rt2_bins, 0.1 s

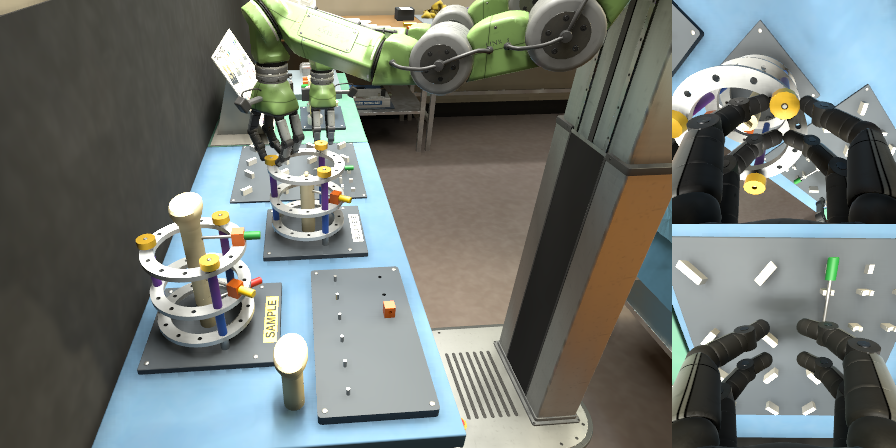R 469 -333 75, 0 0 -100, -3 100 0, 24, tips 18 -20 147, 18 20 146, -18 21 146, -18 -20 146. L 576 -15 172, 1 0 -100, 73 -68 0, 26, tips 18 21 147, 18 -21 147, -18 -9 143, -18 7 142. Base. Camera 524 856 564, -6 -84 -54, -100 8 0

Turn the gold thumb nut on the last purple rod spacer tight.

0 128 128 128 128 128 128 205 128 128 128 128 128 128 128 128 128 128 128 128 131 127 129 128 128 171 184 128 130 128 128 126 128 128 124 129 128 133 129 128 128 128
